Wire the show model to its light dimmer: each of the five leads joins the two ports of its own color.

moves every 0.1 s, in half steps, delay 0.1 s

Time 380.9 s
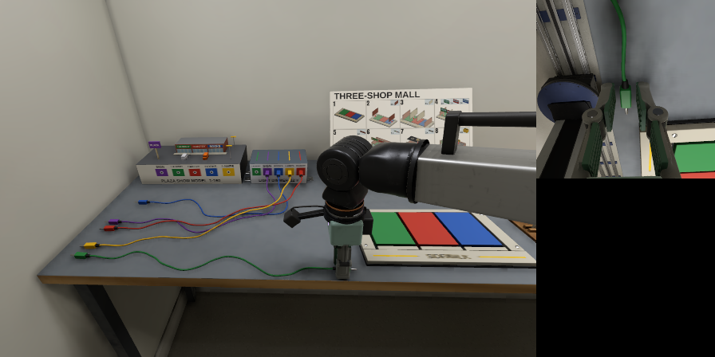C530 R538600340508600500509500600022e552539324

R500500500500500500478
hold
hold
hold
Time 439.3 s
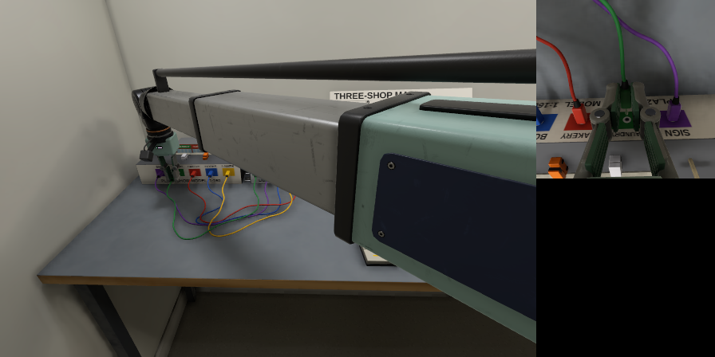C530 R428591421500600508400500504011e443532397

R500502518
R500500522
R500500526
R500500528
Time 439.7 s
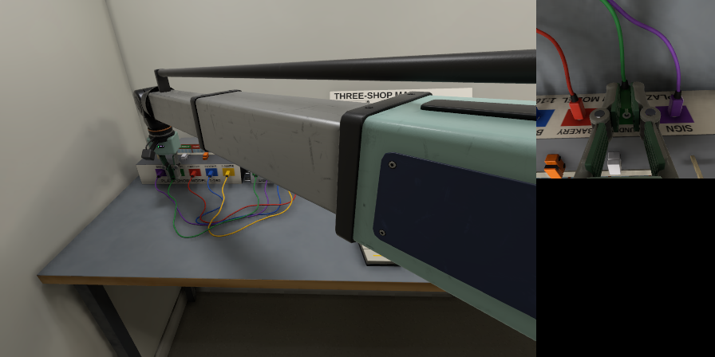C530 R428591424500600508400500504011e443532399

R500500536
R500500544
R500500538
R498502532
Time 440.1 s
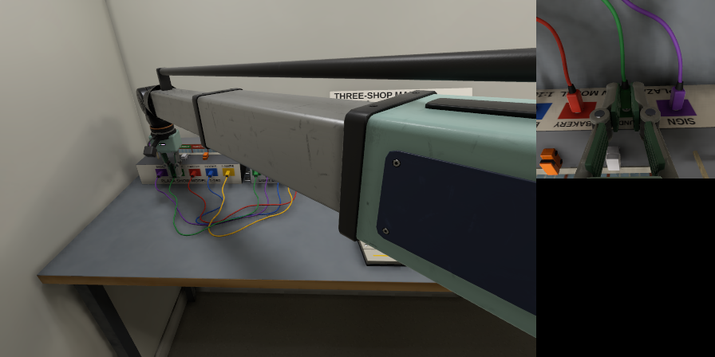C530 R428591426501600506400500504011e443532403

R498502510
R498502494
R498502492
hold
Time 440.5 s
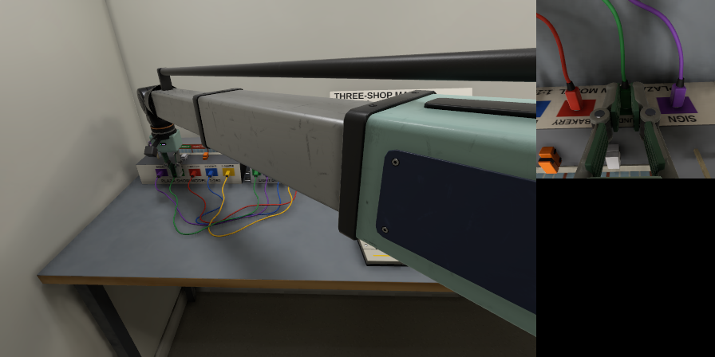C530 R428591427500600507400500504011e443532404

hold
R502500494500500500511
hold
hold
